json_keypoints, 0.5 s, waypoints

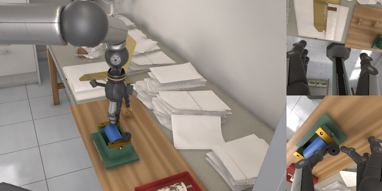R 522 -239 112, -1 -1 -100, 65 76 -1, 33, tips 0 -27 145, 23 85 141, 0 23 146, -23 83 143. L 544 133 320, 0 0 -100, 0 -100 0, 126, tips 0 76 145, 23 -74 147, 0 -74 147, -23 -74 147. Base. Camera 174 -1005 726, 43 73 -53, 88 -48 6
{"right": {"points": [522.4, -237.5, 231.9, 504.3, -259.1, 112.3, 538.9, -219.0, 111.5], "thumb": [0.0, -27.2, 145.0], "index": [23.0, 85.1, 141.0], "middle": [0.0, 23.4, 146.5], "ring": [-23.0, 82.9, 142.8]}, "left": {"points": [543.8, 133.1, 440.0, 543.5, 60.2, 319.9, 543.5, 206.3, 320.1], "thumb": [0.0, 75.7, 144.9], "index": [23.0, -74.0, 146.6], "middle": [0.0, -74.0, 146.6], "ring": [-23.0, -74.0, 146.6]}, "base": [0.0, 0.0, 0.000]}

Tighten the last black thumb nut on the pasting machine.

{"right": {"points": [521.8, -237.1, 232.5, 531.7, -265.2, 112.9, 511.4, -212.5, 112.1], "thumb": [0.0, -28.2, 144.9], "index": [23.0, 102.0, 129.9], "middle": [0.0, 25.6, 146.5], "ring": [-23.0, 101.5, 130.0]}, "left": {"points": [543.8, 133.1, 440.4, 543.6, 60.2, 320.3, 543.6, 206.3, 320.5]}, "base": [-0.2, 0.1, 0.000]}
